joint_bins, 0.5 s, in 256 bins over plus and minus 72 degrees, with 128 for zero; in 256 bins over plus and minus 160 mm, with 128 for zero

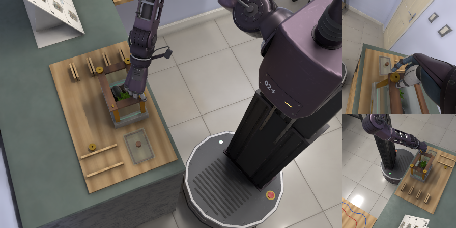R joints 52 95 -101 118 76 -10 -13, 303 -332 1039, 0 0 -100, 81 58 0, 7, tips -1 25 105, 27 52 106, 5 37 59, -8 34 54, -19 34 47. Torso joints 900. Base. Camera 592 127 2066, -28 -31 -91, -77 64 2

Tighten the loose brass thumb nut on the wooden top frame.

128 128 128 128 128 128 128 0 135 132 127 123 123 126 128 128 128 128 128 128 128 128 128 128 128 128 128
